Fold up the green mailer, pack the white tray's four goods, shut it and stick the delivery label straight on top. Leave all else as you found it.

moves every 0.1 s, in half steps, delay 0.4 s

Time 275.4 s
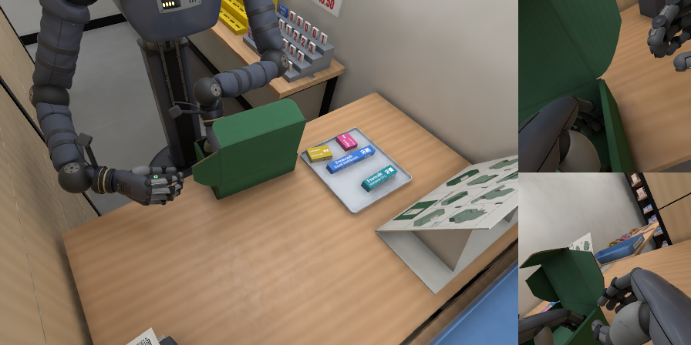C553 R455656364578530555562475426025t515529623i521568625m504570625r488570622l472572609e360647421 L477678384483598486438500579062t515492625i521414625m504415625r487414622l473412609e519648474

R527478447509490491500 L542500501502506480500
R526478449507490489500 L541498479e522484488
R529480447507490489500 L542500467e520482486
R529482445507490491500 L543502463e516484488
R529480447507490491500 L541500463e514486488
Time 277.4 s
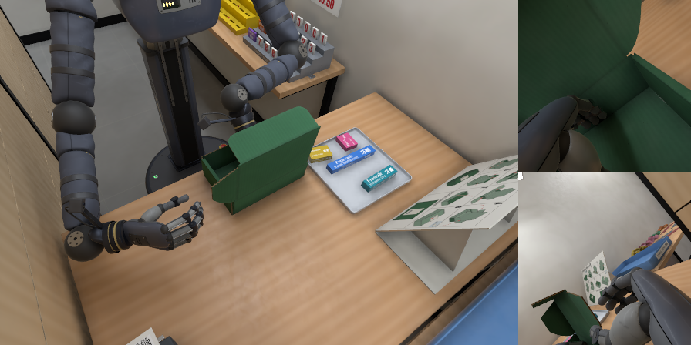C553 R471644335567505574572473436029t515525624i521569625m504569625r488569622l472572609e394636386 L505678381508599488446514583083t515502624i521404625m504404626r487404622l473403606e532641475

B505500500
B507500500
B508500500
B508500500
B509500500
B510500500
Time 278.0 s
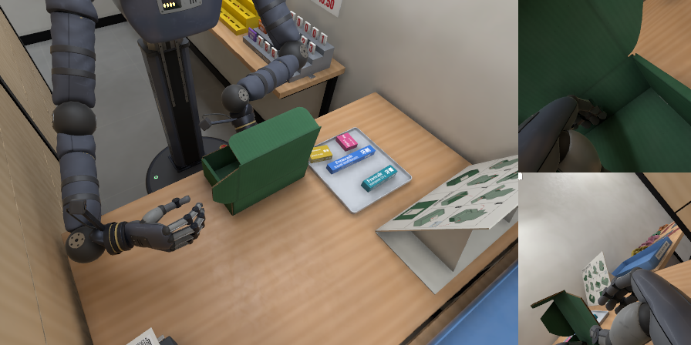C553 R472643333567505574572473436029t515525624i521569625m504569625r488569622l472572609e395636385 L506678380508599488445514583083t515502624i521404625m504405626r487404622l473403606e534641473

B510500500
Lm500499499 B510500500
B510500500
B509500500
B508500500
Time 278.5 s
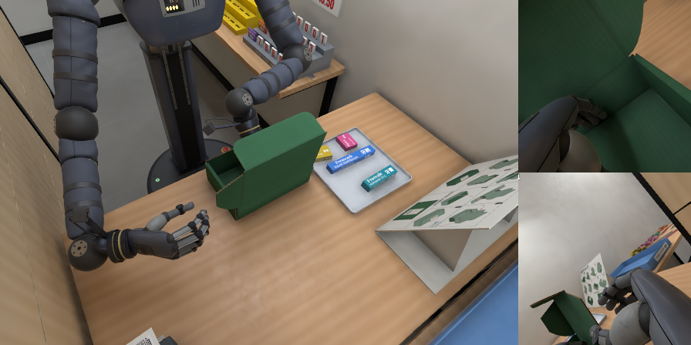C553 R474643329567505574572473436029t515525624i521569625m504569625r488569622l472572609e398636381 L508678376508599488445514583083t515502624i521404625m504405626r487404622l473403606e536641470

B507500500
B506500500
Lm501498500 B505500500
Lm501498501
hold
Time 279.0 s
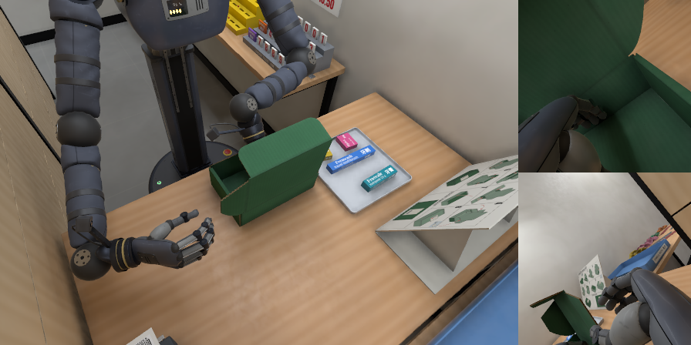C553 R477644325567505574572473436029t515525624i521569625m504569625r488569622l472572609e401636376 L511678371508599488445514583083t515502624i521404625m504404625r487404622l473403606e539641465

B501500500
Lm499501500 B502500500
B504500500
B505500500
B507500500
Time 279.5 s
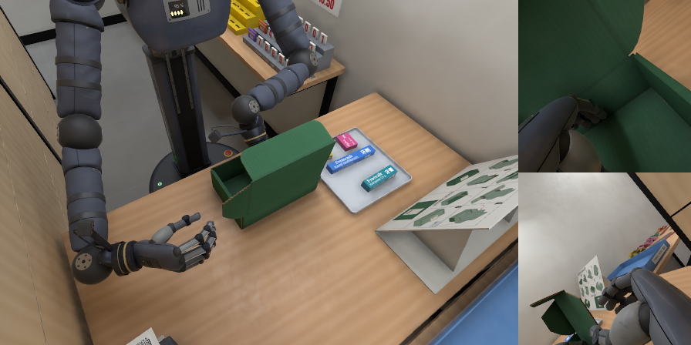C553 R478644324567505574572473436029t515525624i521569625m504569625r488569622l472572609e402636375 L512678370508599488445514583084t515502624i521404625m505402626r487404622l473403606e540641464

B508500500
B509500500
B509500500
B509500500
B510500500
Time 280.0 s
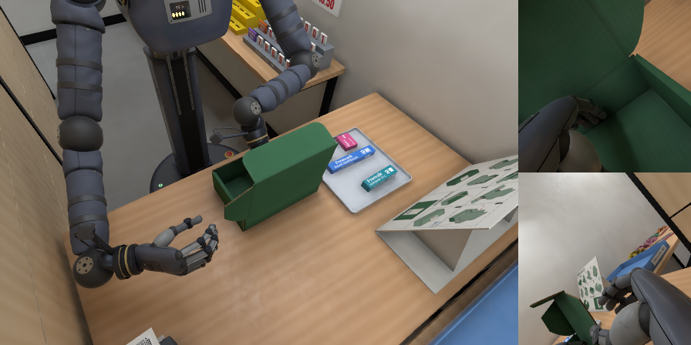C553 R480643321567505574572473436029t515525624i521569625m504569625r488569622l472572609e404636373 L514678368508599488445514583083t515502624i521404625m504404626r487404622l473403606e542641461

B510500500
B510500500
Lm501500499 B509500500
B508500500
B507500500
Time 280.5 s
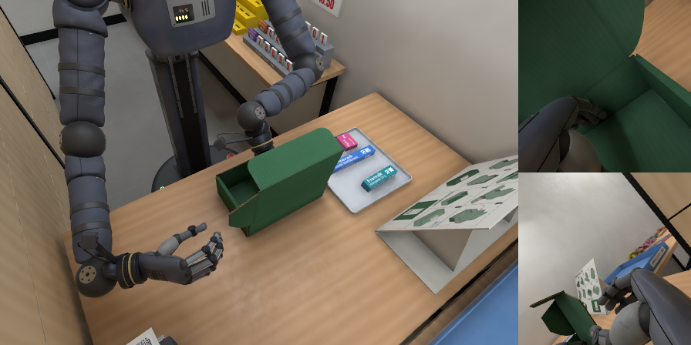C553 R483643317567505574572473436029t515525624i521569625m504569625r488569622l472572609e406636368 L517678363508599488445514583083t515502624i521404625m504404626r487404622l473403606e545641457

Lm500499500 B506500500
B505500500
Lm499498500
hold
hold
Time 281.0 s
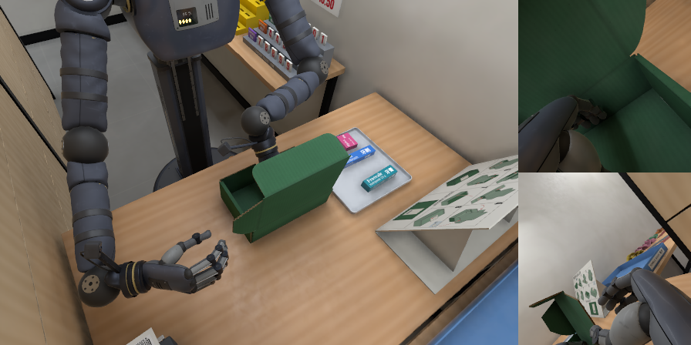C553 R485644313567505574572473436029t515525624i521569625m504569625r488569622l472572609e409636365 L519678360508599488445514583082t515502624i521404625m505405625r487404622l473403606e547641453

hold
Lm500501500
hold
hold
hold
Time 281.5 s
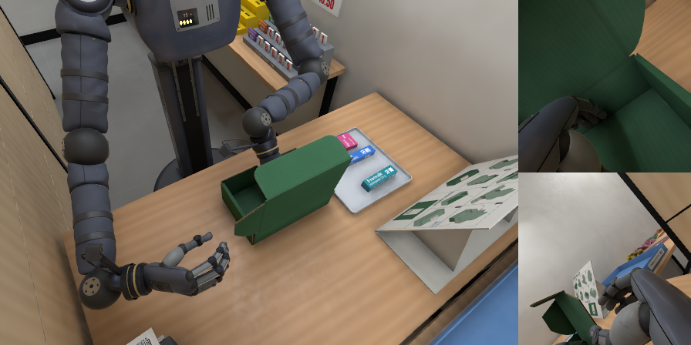C553 R485643313567505574572473436029t515525624i521569625m504569625r488569622l472572609e409636364 L519678359508599488445514583083t515502624i521404625m504403625r487404622l473403606e547641453

E505500
E523498
E552496
E585494
E614492
E634491
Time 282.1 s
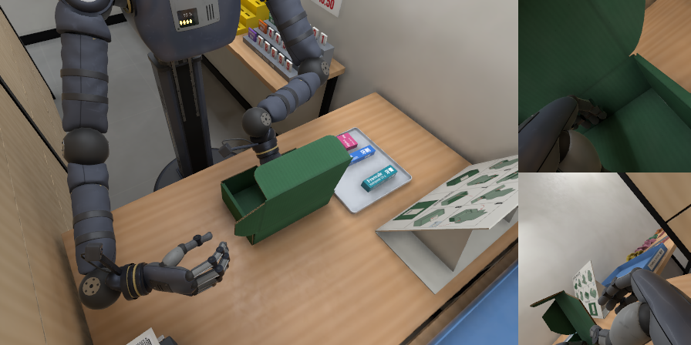C553 R486644313567505574572473436029t515525624i521569625m504569625r488569622l472572609e409636364 L519678359508599488445514583083t515502624i521404625m504404625r487404622l473403606e547641453

E642491
E636491
E619492
E591494
E556496
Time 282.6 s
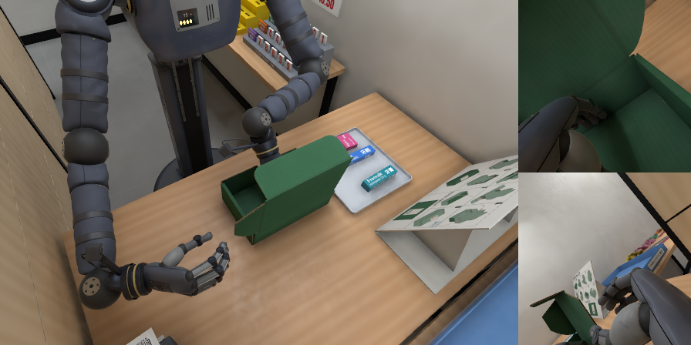C553 R486644313567505574572473436029t515525624i521569625m504569625r488569622l472572609e409636364 L519678359508599488445514583083t515502624i521404625m504404625r487404622l473403606e547641453

hold
hold
hold
hold
hold
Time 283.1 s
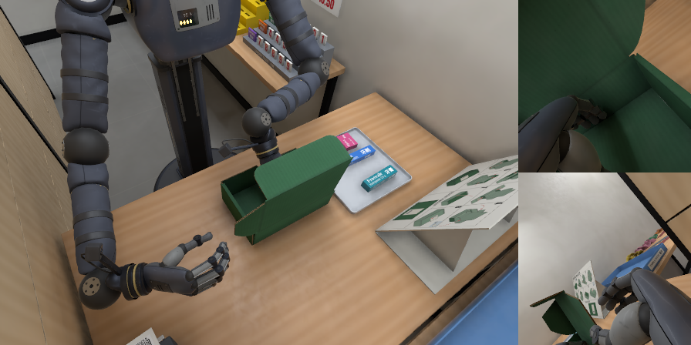C553 R486644313567505574572473436029t515525624i521569625m504569625r488569622l472572609e409636364 L520678359508599488445514583083t515502624i521404625m504404625r487404622l473403606e547641453

hold
L511502519508512504500
L522502537513524508500
L524502536516526509500
L516504526515526507500
L508508512510518505500
R503500503t500503500i500497500m500496500r500496500l500496500 L501514504506510504500
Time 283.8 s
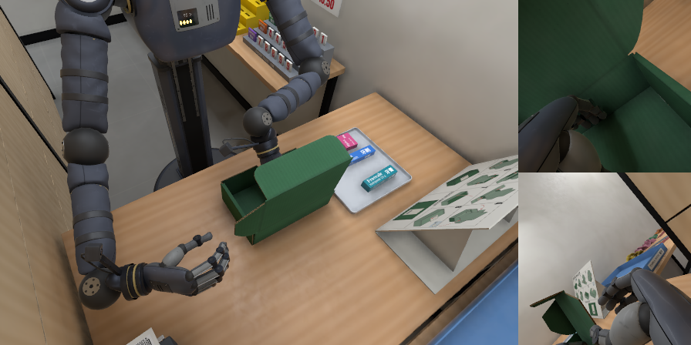C553 R485644312567505574572473436029t515525624i521569625m504569625r488569622l472572609e409636364 L520679361507599491448511585083t515502624i521404625m504404625r487404622l473403606e549640454

R528500520t500504500i500496500 L500520500
R553500536500502500500t500501500i500499500m500499500 L501524502
R556500537t501505499i500499500m500499500 L499522504m500499501
R542500528499502498500t500502500i500498500m500497500r500496500l500497500 L499522504504500501500m501498502
R523502511t500503500i500496500m500495500r500494500l500495500 Lm501498502
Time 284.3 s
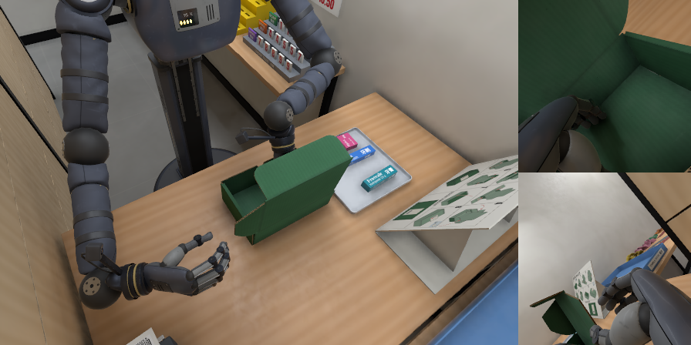C553 R486644313567505574572473436028t515526624i521568625m504568625r488568622l472571609e409636364 L524681367500600501465499594083t515502624i521404625m504404625r487404622l473403606e557637460

R510502503t500502501i500496500m500495500r500494500l500495500
R506502498t500503500i500496500m500495500r500494500l500495500 Lm501496502
Rt500503500i500496500m500495500r500494500l500495500
R504502499t500504500i500496500m500495500r500494499l500495500 Lm501496502
Ri500496500m500495500r500494499l500495500 Lt500499500m501495502
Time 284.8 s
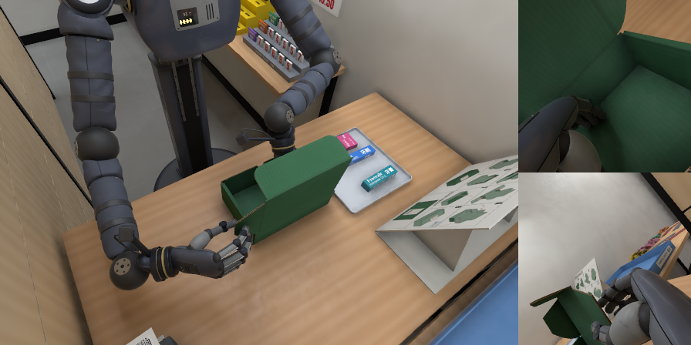C553 R497643321568505573571472436017t515531624i521563625m504563625r488561622l472564609e412641370 L524681366500600499466501594082t515503624i521404625m504406624r487404622l473403606e556637460

Rt500504500i500496500m500495500l500495500
R502502499500502500500t500504500i500495500m500495500l501496500 Lm501494502
R496502508501516502500t500504500i501500500
R490502519501530502500t500504498i500498499m500500499r500499500l500497500 Lm501494502
R489500527500534500500t501511495i499494497m500499498 Lm501493502
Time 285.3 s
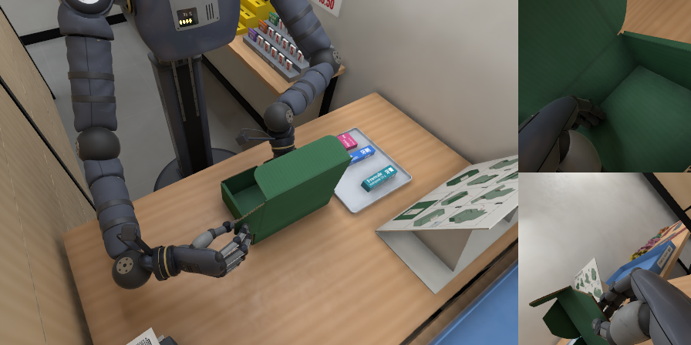C553 R498643321568505573571472436006t515535624i521558625m504555625r488552621l472556609e412641370 L524681366500600499466501594082t515503624i521404625m504406625r487404622l473403606e556637460

R490498527500536500500t501517493i499489496m500496497e450538573
R496500525502536499500e456530573 Lm501493502
R501498527504536499500m501495498 Lm501492502
R506498530504534501500t502514495i499490496 Lt501499501
R511496530503530501500t502510496i499492497m500496498
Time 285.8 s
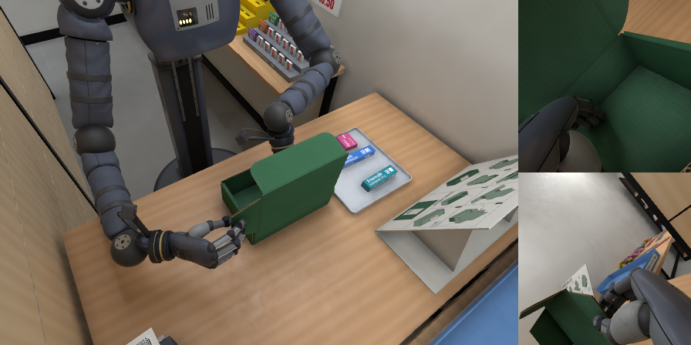C553 R496643325582506556556472422000t515540623i521556625m504552624r488550621l472551609e400651386 L524681367501600499466501594082t515502624i521404625m504406625r487404622l473403606e556637460

Rt501503499i500497499m500498499 Lm502491501
R515502505499498498500t500499500i501501500m499500500r500501500l500501500
R511502496497490497500t500498500i501502500m500502500r500502500l500503500 Lm502491500
R506504492497488499500t500497500i500503500m500503500r500504500l500504500 Lm502491500
R499504490497488499500t500496500i500504500m500504500r500505500l500505500 Lt501501499
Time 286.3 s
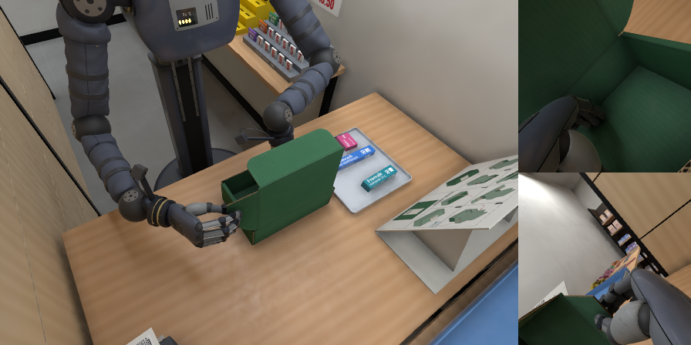C553 R494642331596506528528474408000t515541623i520555625m504552625r487550621l472551609e393655401 L524681367501600498465502594081t515502625i521404625m503406626r487404622l473403606e556637460

R493504487497488499500t500496500i500504500m500507500r500508500l500506500 Lm502491500
R490502484498488501500t500488501i500512500m500516500r500515500l500516500 Lt500502499
R486504484498488501500i499513499m500512500 Lm501491501
R479502484499486498500t500492501i500508500r500509500l500510500
R472502482500486500500i500501500l500504500
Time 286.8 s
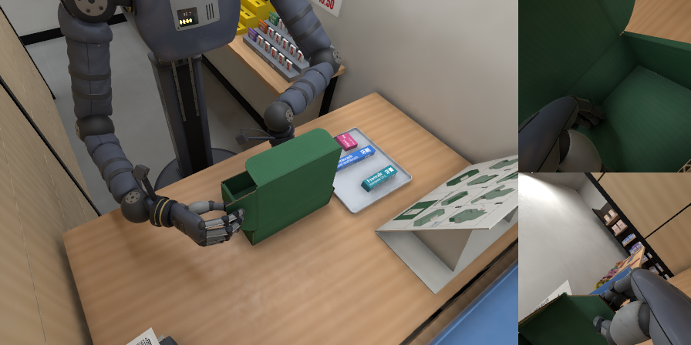C553 R495642330593505536535471411008t515536623i521560625m504557625r488555621l472556609e396655397 L524681367501600499465501594081t515501625i521404625m504404625r487404622l473403606e556637460

R467502480498486501500t500498500i500497500r500502500 Lt500502500m501490501
R468504477498486501500t500495500i500501500m501504500r500505500l500505500
R486512473500488511500t500491500i500507500m501508500r500509500l500509500
R507518468499492520500
R521522463496494525500 Lt500501500
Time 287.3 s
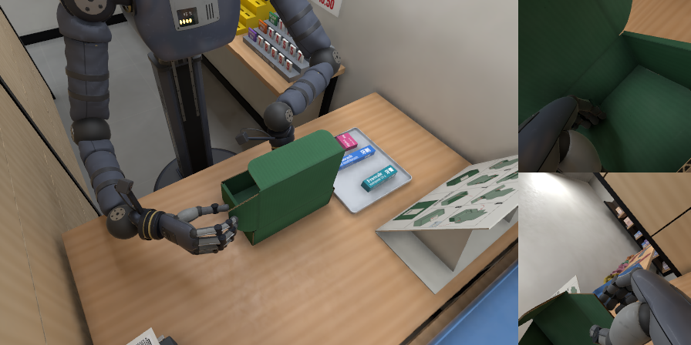C553 R489642327588505547546470417031t515525624i521572625m503570625r487570621l472572609e395652391 L524681367501600499465501594082t515502624i521404625m504405625r487404622l473403606e556637460

R528520460497496527500t500497500i500503500m500503500r500502500l501502500 Lm501496500
R531516457497496527500t500497500r500502500l501502500
R533514456496496525500t500497500i500502500m500502500r500503500l500502500 Lm500499501
R540512458492498524500 Lm500500501
R549510465487500522500i500501500 Lm500501501
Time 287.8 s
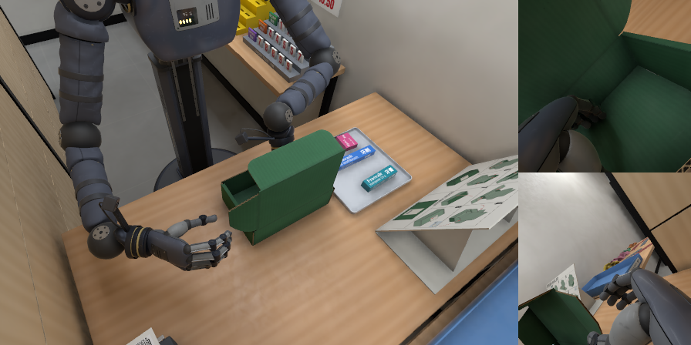C553 R487646321582516554557474422047t515516624i521578625m504578625r487578621l472581610e395647381 L524681367501600499466501594086t515503624i521404625m504399625r487404622l473403606e556637460

R551508494488498515500 Lm500502501
R544506527494494506500e509498497 Lt501499500m500503501
R514502550499494503500 Lm500504502
R486502562500496500500t500502500i500499500r500499500l500499500 L500522506m500505502
R483506566498494501500t500501500 Lm500506502
